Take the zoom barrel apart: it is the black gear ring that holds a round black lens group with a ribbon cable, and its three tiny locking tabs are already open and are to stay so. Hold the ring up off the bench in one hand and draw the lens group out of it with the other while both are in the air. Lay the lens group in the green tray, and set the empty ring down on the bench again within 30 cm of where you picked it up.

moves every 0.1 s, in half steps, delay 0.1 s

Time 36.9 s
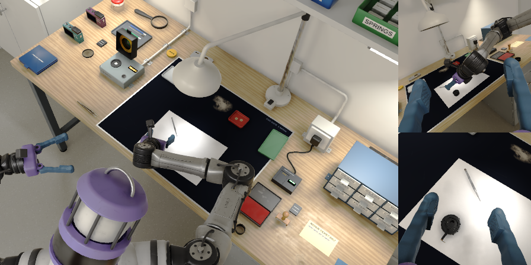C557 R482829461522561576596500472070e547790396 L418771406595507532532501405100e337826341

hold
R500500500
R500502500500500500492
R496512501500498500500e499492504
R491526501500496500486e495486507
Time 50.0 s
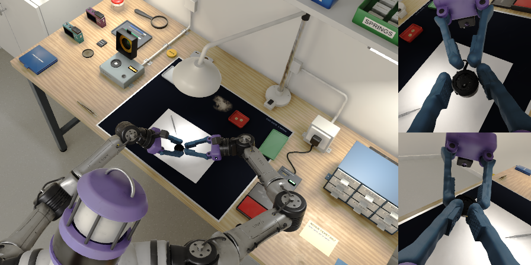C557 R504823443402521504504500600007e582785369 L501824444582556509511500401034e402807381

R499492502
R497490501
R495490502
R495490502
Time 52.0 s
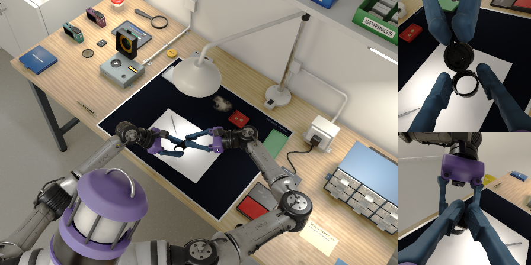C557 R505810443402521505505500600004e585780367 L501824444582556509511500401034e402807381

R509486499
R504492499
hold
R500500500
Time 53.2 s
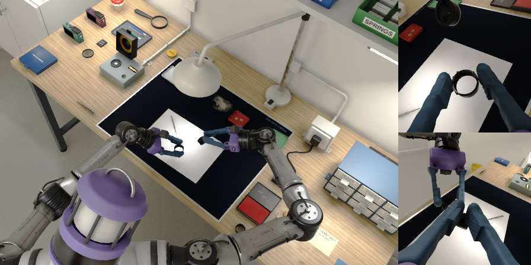C557 R520806446405526519521503598004e590776358 L501824444582556509511500401034e402807381

R572510526491536488500
R570512525490536488500
R570510525490534488500
R568510524491534488500
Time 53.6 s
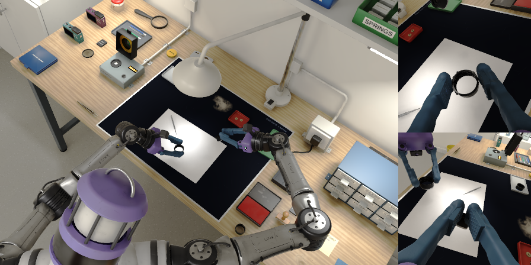C557 R538809452418537544550508586004e593773351 L501824444582556509511500401034e402807381

R568512524491536488500
R568512524491536490500
R570512525491536490500
R570514525491534488500
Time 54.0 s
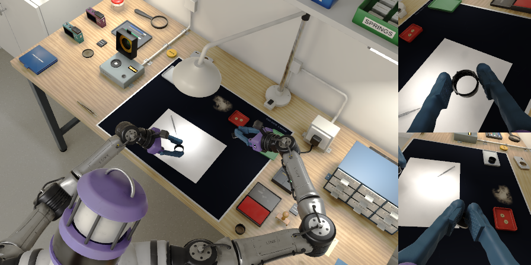C557 R554811457435546560571509569004e595771346 L501824444582556509511500401034e402807381

R570514523491534488500
R572514524491536488500
R572516524491536488500
R574522524491536488500e499494508
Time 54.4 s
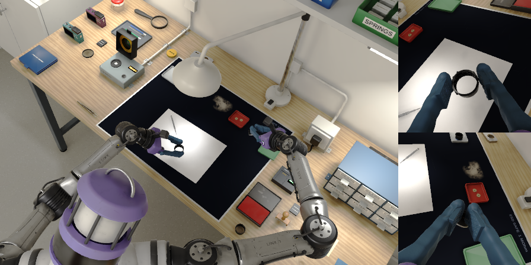C557 R569814463457555571588506548004e595770344 L501824444582556509511500401034e402807381

R580530526491534488500e498494516
R580536524491532490500 L500500500
R567538520494524494500
R548538513496516494500
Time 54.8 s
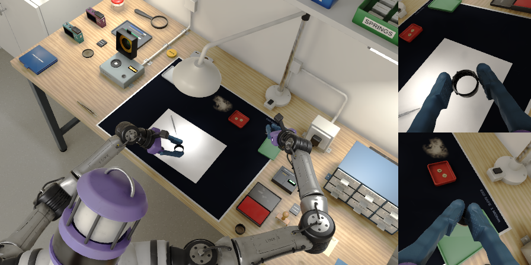C557 R586821468479563575597502525004e594769348 L501824444582556509511500401034e402807381

R535530508
R521520506499506497500
R512510502
hold
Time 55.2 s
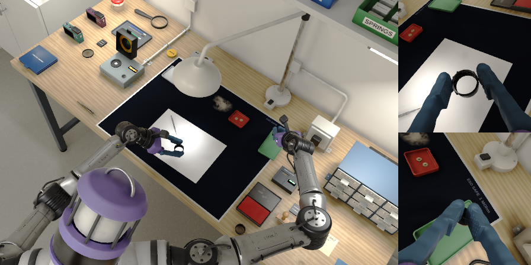C557 R593827470486564575598500519004e593771351 L501824444582556509511500401034e402807381

hold
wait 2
R500508500 L500506500
R502518501 L500512500
R504524499 L500518500
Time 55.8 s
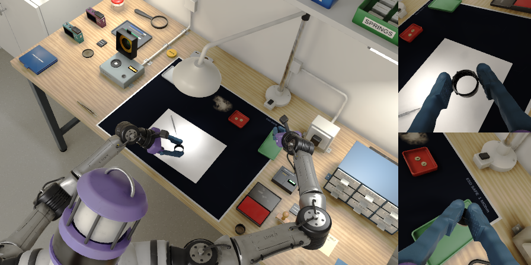C557 R593827470486564575598500518004e593771351 L500824444582556509511500401034e402807381

R503526497 L500522500
R503522499 L500524500
R502516501 L500522500
R501512498 L500522500
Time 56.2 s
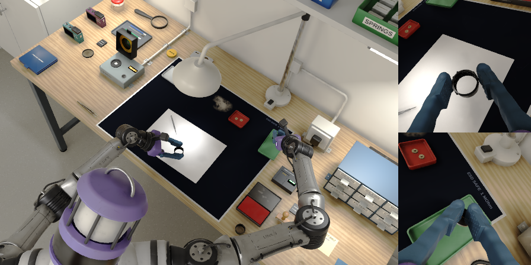C557 R594833470486564575598500518004e593773352 L500829444582556509511500401034e402808380

R499510496 L500522500
R498506489 L500522500
R496504482 L501522498
R495506479 L501520498
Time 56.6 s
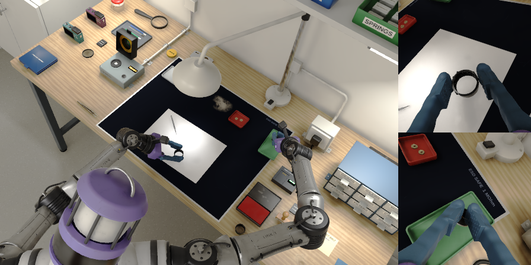C557 R594835468486564575598500518004e593773352 L500834444582556509511500401034e403810379

R493508478 L500514500
R495512477 L500510500
R495514477 L500506500
R496508486
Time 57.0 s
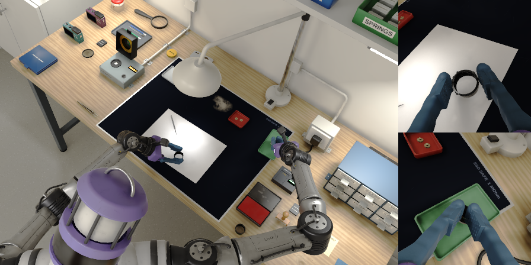C557 R593836464486564575598500518004e594772347 L500837444582556509511500401034e403811378

hold
hold
hold
R500500500500500500514
hold
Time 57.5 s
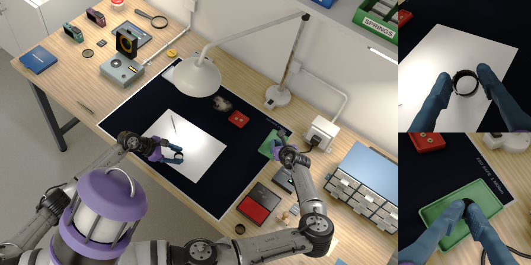C557 R592837462486564575598500518004e595772346 L500838444582556509511500401034e403811378

hold
hold
hold
hold
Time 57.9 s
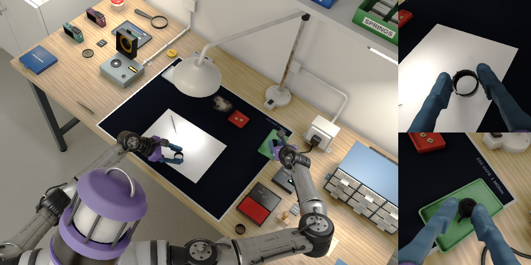C557 R592838462486564575598500518020e595772346 L500838444582556509511500401034e403811378

R501494498 L500506500
R501482496 L500514500
R501462490 L500520500
R503444480 L500520500
R505436468500500500507 L501518498
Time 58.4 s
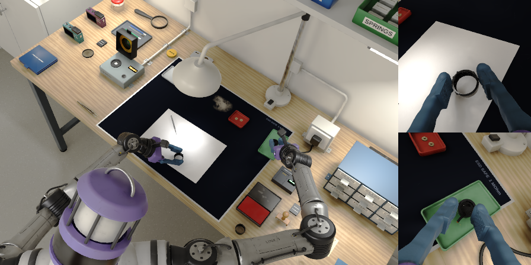C557 R592833461486564575598500518020e595770344 L500840444582556509511500401034e404811377

R508440458 L500514500
R508450458499498502510 L500510500
R506464466 L500506500
R504478478500500500500 L500506500
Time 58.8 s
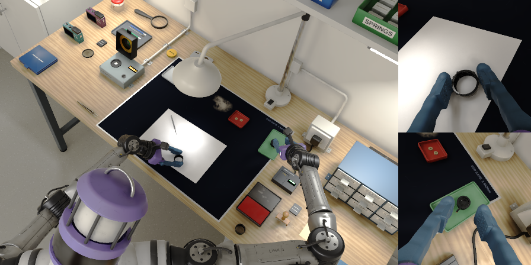C557 R594821452486564575598500519030e598766333 L501843444582556509511500401034e404812377

R501490492
hold
hold
R500502500
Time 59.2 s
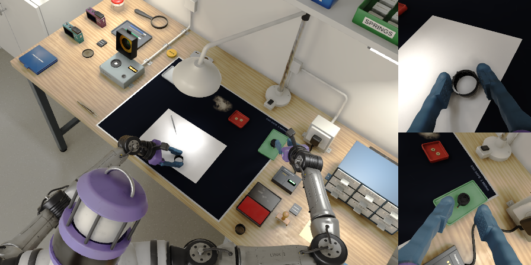C557 R595817449486564575598500518030e598765330 L501844444582556509511500401034e405812377

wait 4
L500500500500500500520
hold
hold
hold
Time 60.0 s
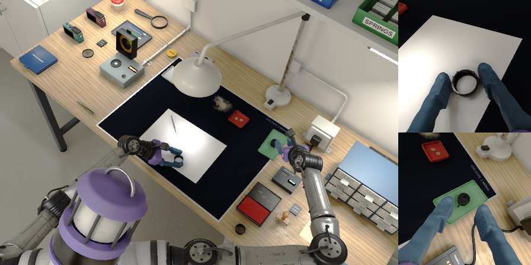C557 R595818449486564575598500519030e598765330 L500844444582556509511500401046e404812377

L500500500
hold
L498492499
L492476499
L477454498
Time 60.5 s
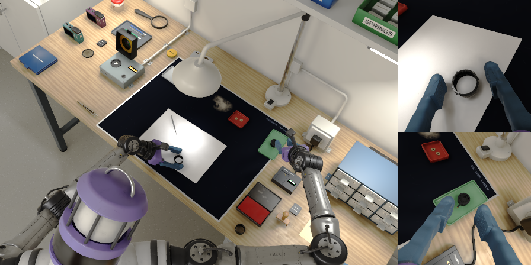C557 R595818449486564575598500519030e598765330 L500844444582556509511500401054e404812377

R500500500 L457434495e453506507
L449436494
R500500500 L453454496
L469472497
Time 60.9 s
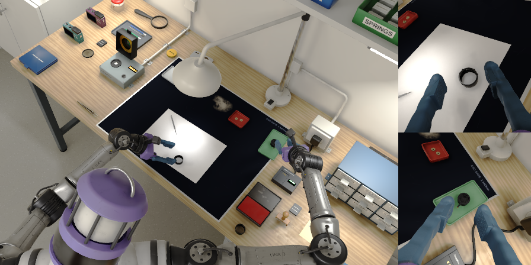C557 R595818449486564575598500519030e598766330 L492831443582556509511500401054e395813378

L486488497
hold
hold
hold
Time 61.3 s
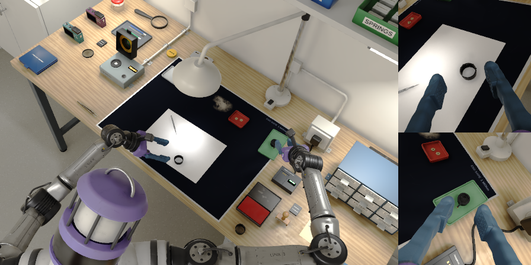C557 R595818450486564575598500519030e598766330 L488828442582556509511500401054e391813378

hold
hold
hold
hold
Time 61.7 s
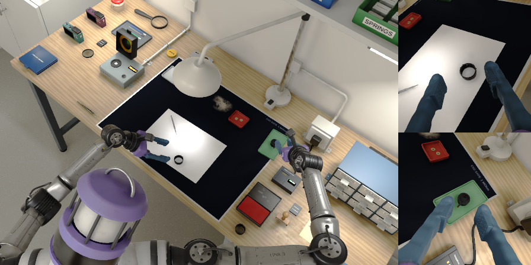C557 R595818450486564575598500519030e598766330 L488828442582556509511500401054e391813378

hold
hold
hold
hold
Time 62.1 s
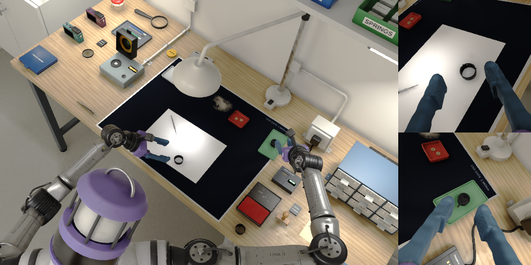C557 R595818450486564575598500519030e598766330 L488828442582556509511500401054e391813378

done
